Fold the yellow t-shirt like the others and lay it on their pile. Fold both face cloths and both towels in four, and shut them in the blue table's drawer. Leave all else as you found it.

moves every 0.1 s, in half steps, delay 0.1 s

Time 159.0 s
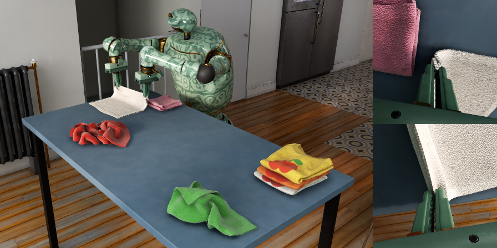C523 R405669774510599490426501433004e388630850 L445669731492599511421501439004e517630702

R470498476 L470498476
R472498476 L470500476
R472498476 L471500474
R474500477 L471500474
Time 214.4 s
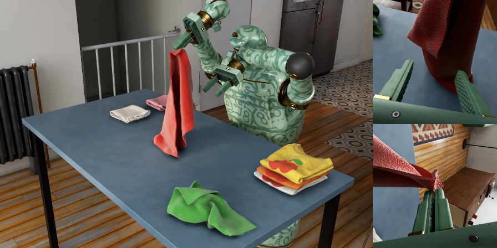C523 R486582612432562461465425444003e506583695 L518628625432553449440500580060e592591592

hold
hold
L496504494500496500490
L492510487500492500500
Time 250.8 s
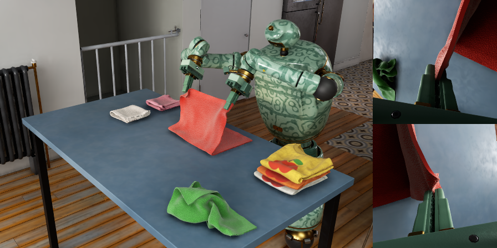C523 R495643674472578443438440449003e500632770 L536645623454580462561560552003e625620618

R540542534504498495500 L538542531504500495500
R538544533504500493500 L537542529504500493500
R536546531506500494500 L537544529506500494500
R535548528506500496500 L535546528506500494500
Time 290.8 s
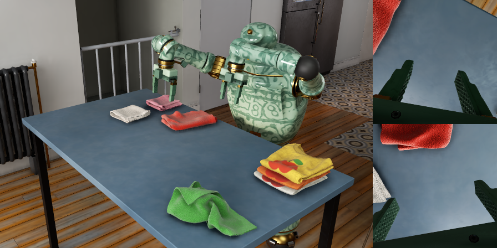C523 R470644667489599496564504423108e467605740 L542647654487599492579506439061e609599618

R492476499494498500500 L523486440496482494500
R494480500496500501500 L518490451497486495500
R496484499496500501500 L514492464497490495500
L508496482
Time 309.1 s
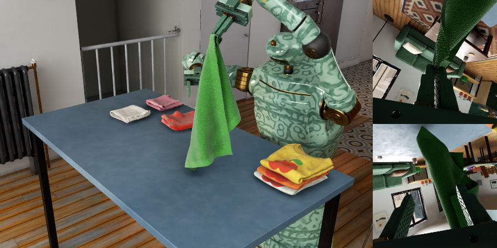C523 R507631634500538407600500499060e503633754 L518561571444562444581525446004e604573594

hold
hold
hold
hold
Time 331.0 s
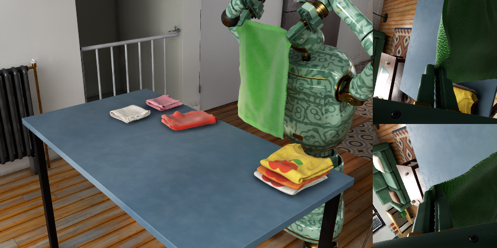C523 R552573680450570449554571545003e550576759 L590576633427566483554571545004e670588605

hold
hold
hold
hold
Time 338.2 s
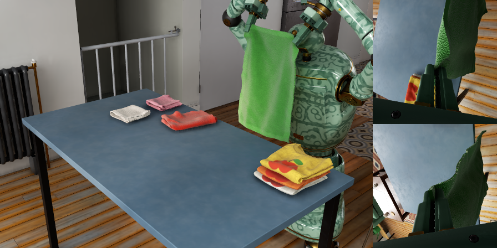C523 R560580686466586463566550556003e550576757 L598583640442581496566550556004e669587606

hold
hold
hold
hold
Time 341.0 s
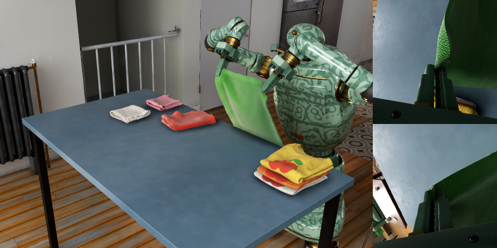C523 R526621658463584460564554554003e528604744 L564623612439579493564554554004e658613593

R453516462496500505500 L454514460496500505500
R456514461496500505500 L456514461496500505500
R456512461496500505500 L453512462496500505500
R453512462494500506500 L454512460494500506500
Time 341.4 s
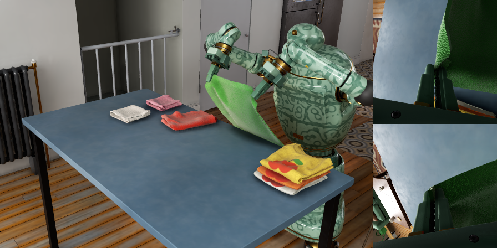C523 R516625649461582458563557553003e528608738 L554626603437577492563557553004e652616593

R453512462494500506500 L453512462494500506500
R453510462494500506500 L453510462496498507500
R454510460496500505500 L453510462496498507500
R454510460496500505500 L454510460496500505500
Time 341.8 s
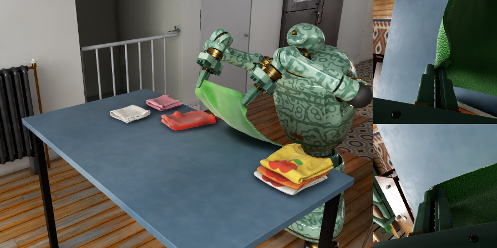C523 R505628641458579456561561551003e529611732 L544629595434574489560561551004e646618595

R454510460496500507500 L452510459496500505500
R453508462494500506500 L452508461496500507500
R453506462494500504500 L453508462496500507500
R455506462494500504500 L455506462496498505500
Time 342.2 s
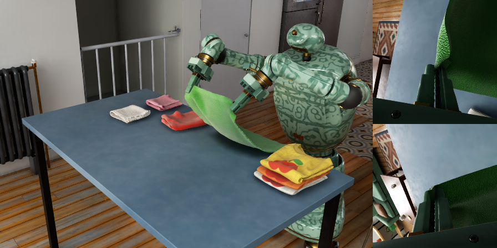C523 R496630633456577454559564549003e530613726 L535631587432572488559564549004e640620597

R464504467496500505500 L462504469496498505500
R474502477496500505500 L473502479
R487498489 L487498489497500503500
hold
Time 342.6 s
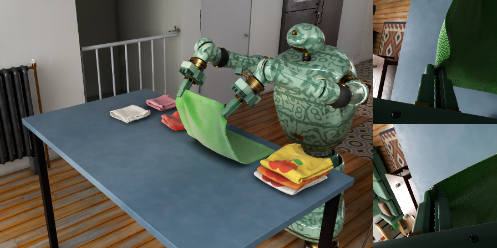C523 R489632627454575452558566548003e534616718 L527633580430570486557566548004e632621602

hold
hold
L502498501
hold
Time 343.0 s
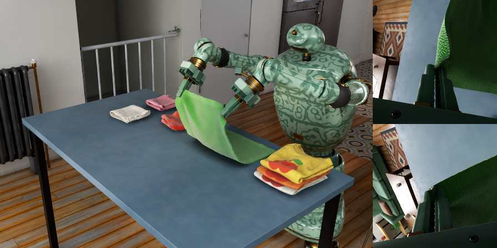C523 R489632627454575452557566548003e534616718 L527633581430570486557567548004e632621602

R502496501499500502500
R504494501
hold
hold
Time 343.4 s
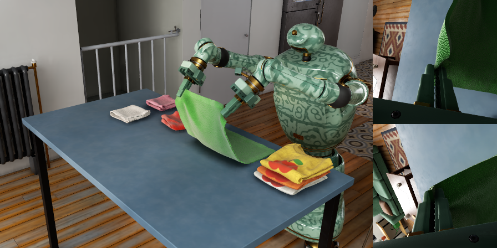C523 R489631627453574452557567548003e534615718 L527633581430570486557567548004e632621602

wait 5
R510502509 L510502509499500502500
R520508517497500501500 L520508517497500503500
R532514525 L532514525
R538518531497498501500e471518543 L540518532499500502500
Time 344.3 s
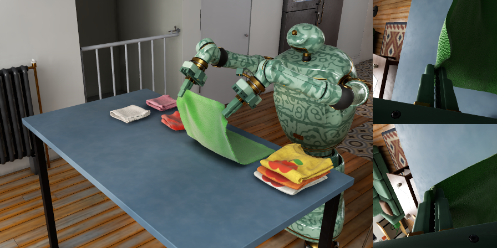C523 R492633629453573451557568547003e530617724 L530634583429569485556568547004e637623598

R543518537497498503500 L543520535499500504500
R545518538 L543520537
R545518538499500502500 L545518538497502501500
R545518538499500502500 L545516538497500501500
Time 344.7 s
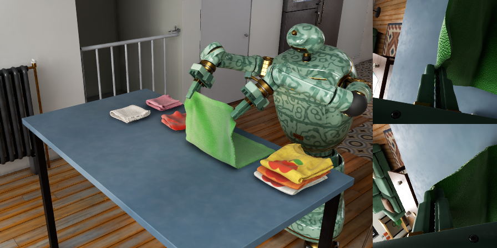C523 R500637636452571450555570546003e525620734 L539639590428567484555570547004e647626592

R545516538499500502500 L543516537497500501500
R545514538497500501500 L541516536499500502500
R545514538497500501500 L541516534499500504500
R543518537499500502500 L541516534
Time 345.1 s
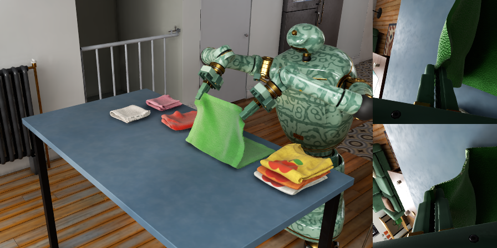C523 R510640644450570449554571545003e523621742 L548642598427566483553571546004e656629589

R543522535499500502500 L541520534497502501500
R541526534497500501500 L538524533497502501500
R538530533497500501500 L536528531497500503500
R536534531499500504500 L534532530
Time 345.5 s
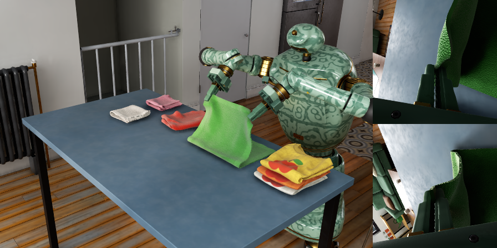C523 R519646652449568448553573544003e522622748 L556647605425564482552573544004e662631588

R535538528 L533536528499500502500
R533540528499500502500 L532538525499500502500
R531542527497500503500 L529540526497500503500
R529542526e498506512 L527542526497500503500
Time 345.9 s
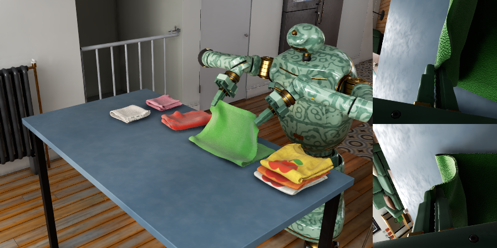C523 R526654658448567447551574543003e521626751 L563655611424563481551574543004e667636587

R526546523497500501500e499506508 L527544521497500503500
R523544520497500503500e500502506 L524544518
R518540516e501496503 L516538516497500501500
R513528511e500498500 L511526510
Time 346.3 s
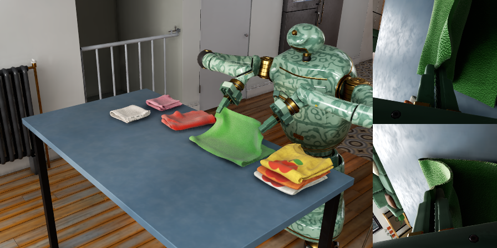C523 R531664662446564445549576541003e521626752 L568665615423561480550576542004e670640587

R507514504e501500496 L507512504499500502500
R504504501
hold
hold
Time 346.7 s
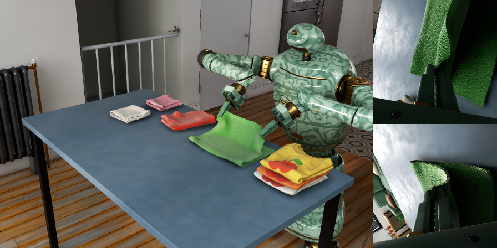C523 R532667663446564446549576541003e521626752 L569668616423560480549577541004e671641587

hold
R499498502499500502500
L500498500
hold
L500500500
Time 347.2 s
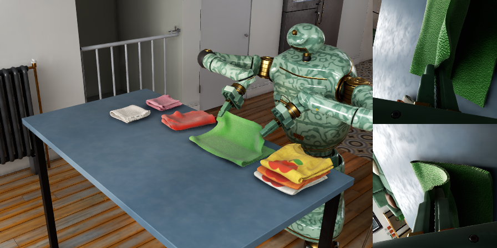C523 R532667663446564445549577541003e521626752 L569668616423560480549577541004e671641587

hold
hold
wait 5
R507502504500500500500 L501502503500500500500
R512508508501500498500 L504508506501500498500
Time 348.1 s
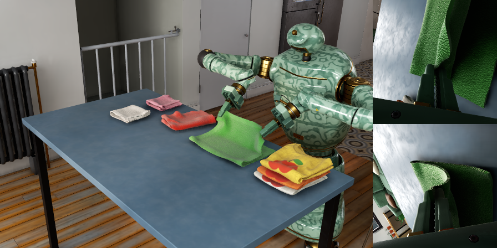C523 R533667663446564446549577542003e521626752 L569668616423560480549576542004e671642587

R517516512503500497500 L506516508503500497500
R520522515504500495500 L507522511503500497500
R520526515504500495500 L509526511504500495500
R517528514504500495500e502502494 L509528511504500495500
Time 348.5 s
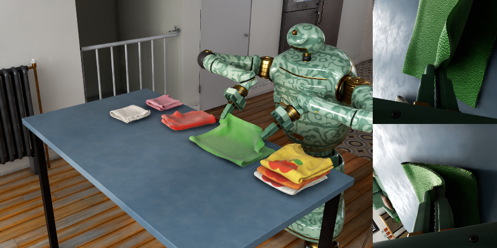C523 R536671666448567447551574543003e520627752 L570672617424563481551574543004e671643587

R515530511506500496500e500500494 L510528509506500496500
R513530511506500496500e499504496 L510530507506500496500
R510526507504500495500e499506497 L508526507504500495500
R505516504501500496500e501502498 L506518506501500496500
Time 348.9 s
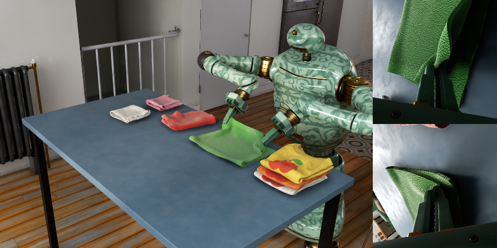C523 R539678668450571450554571546003e520628751 L572679619427566484554571546004e671645587

R501508503 L503510503
hold
hold
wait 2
L508498501503500499500
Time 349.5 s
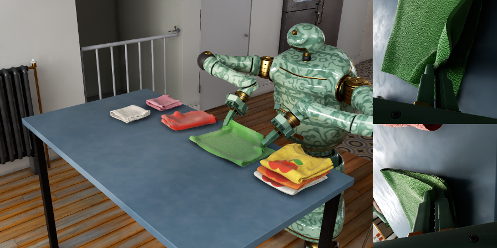C523 R539680668451571450555570546003e520628751 L572681620428567484555570546004e671646587

L516498501
L525498502501500498500
L530498499501500496500
L532498500
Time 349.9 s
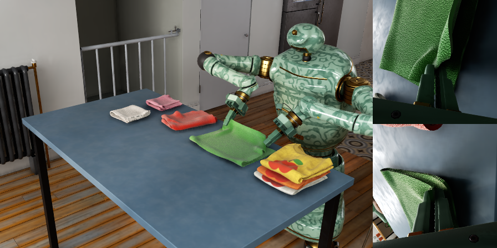C523 R539680668451571450555570546003e520628751 L576680620428568485555569547004e675646587

L532498500503500497500
L527500500
L521500499
L513500498
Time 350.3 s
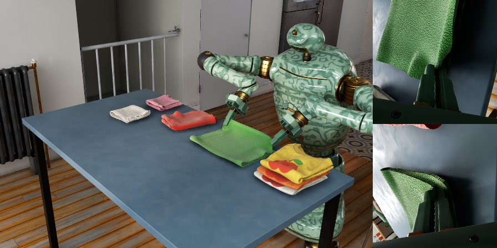C523 R539679668451571449555570546003e520628750 L582680620429569486557567548004e681645587

hold
R499500504
hold
hold
R499500504502500501515 L503498497500498500520
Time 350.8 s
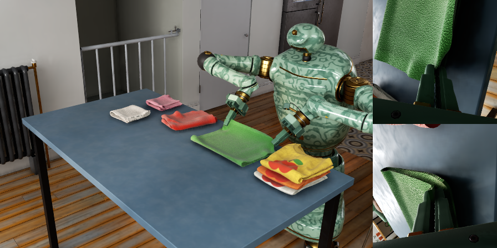C523 R540679668451571449555570546003e520628750 L583680620429569486557567548004e681645587

hold
hold
hold
hold
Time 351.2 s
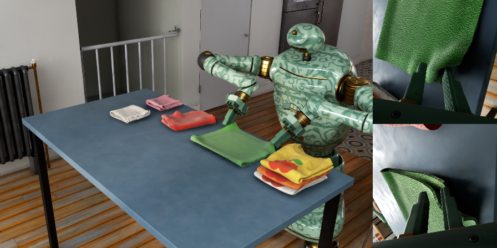C523 R539680668451572450555570547018e520628751 L583680619429569486556567548024e682645587

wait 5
R508498507501500498500 L503498503
R517496514 L508496507
R525490521501500498500 L513488511
R530482524503502497500 L515478513
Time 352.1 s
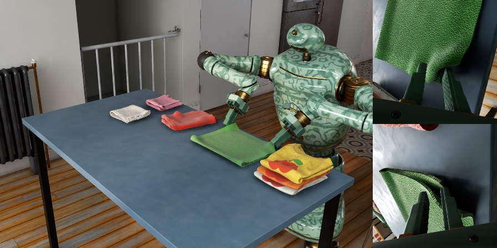C523 R541679670452572450555569547018e521627751 L584680620430569486556567548024e682645587

R528472524506502496500 L517470514501500496500
R520464521506500494500 L517464514504500495500
R513460519507500492500 L513460513504500493500
R508456513507500490500 L511456510507500492500
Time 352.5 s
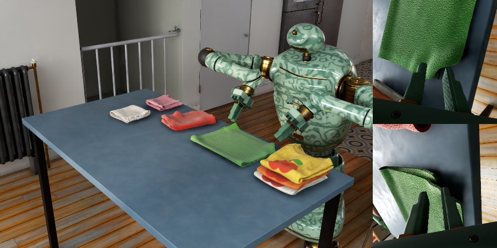C523 R547673675455576453558565549018e521622752 L587673623431571487558565549024e682640587

R505456510507500492500 L510456507507502492500
R503456509506500494500 L508458507507500492500
R502464507504500493500 L504464506504500493500
R499474504 L503474503
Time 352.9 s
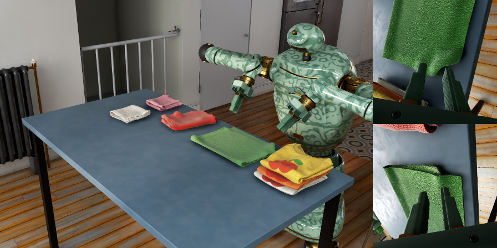C523 R548664677459581457562559552018e522618756 L589664625436576491562559552024e680635587

R499486502501500498500 L504486501501500498500
hold
hold
hold
